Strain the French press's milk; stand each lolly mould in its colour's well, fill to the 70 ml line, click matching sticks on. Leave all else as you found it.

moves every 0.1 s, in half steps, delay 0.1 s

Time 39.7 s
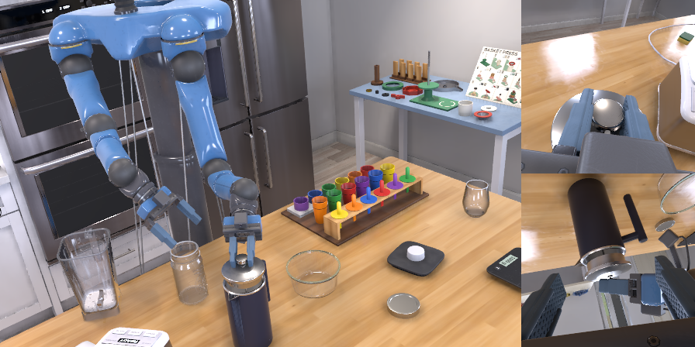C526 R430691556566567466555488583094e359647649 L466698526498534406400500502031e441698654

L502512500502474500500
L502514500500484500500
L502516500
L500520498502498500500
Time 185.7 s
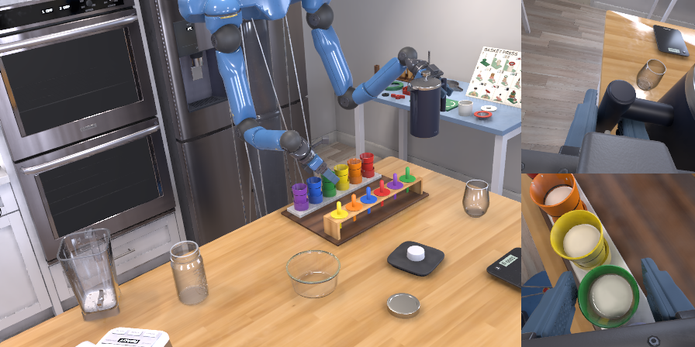C526 R540739708561577519529500404068e464706765 L654683743546547425416495446024e572704820

hold
R498492502
R498482502
R500470498
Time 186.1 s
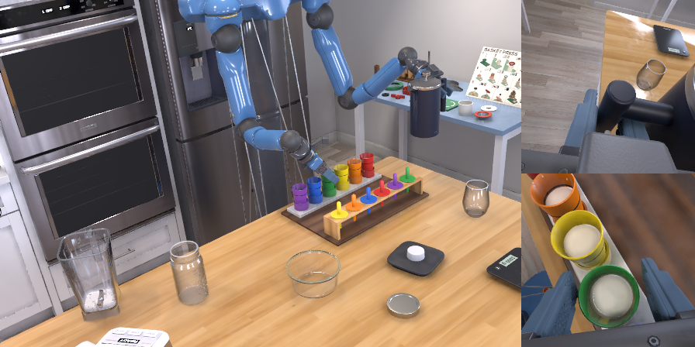C526 R540738708561577519529500404068e464706765 L654683743546547425416495446024e572704820

R506458494
R519452485500504498500
R534450472500508496472
R551454460498510496500
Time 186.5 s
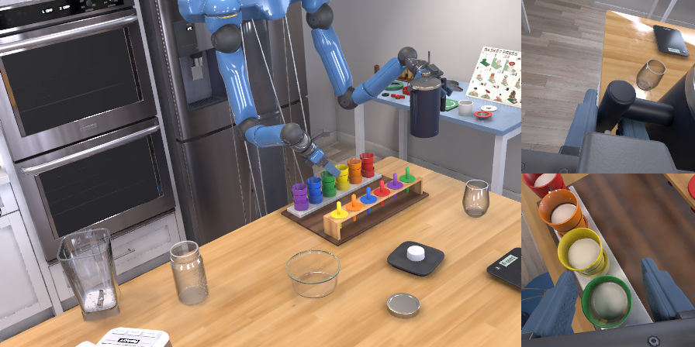C526 R543729705563576517526500404068e467705760 L654683743546547425416495446024e572704820

R568462447498514496500
R583476436498518496500
R594488429498522496500
R593500433500524496500
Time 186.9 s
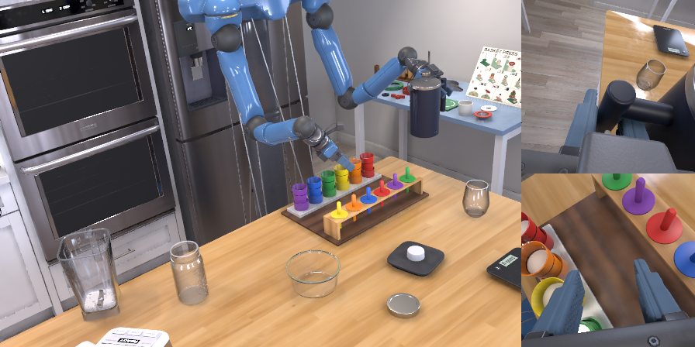C526 R557722694566575511517499402047e475700751 L654683743546547425416495446024e572704820

R587508440500524498500
R570514451498520500500
R553516466500516500500
R534514478500514500500
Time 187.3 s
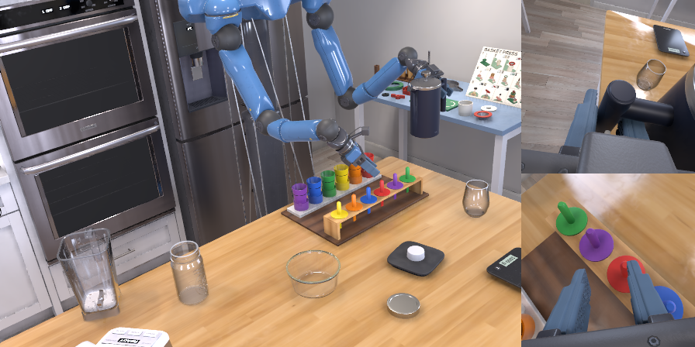C526 R578725679567574499500499400040e488690741 L654683742546547425416495446024e572704820

R521510490500510500500
R508506497
hold
hold
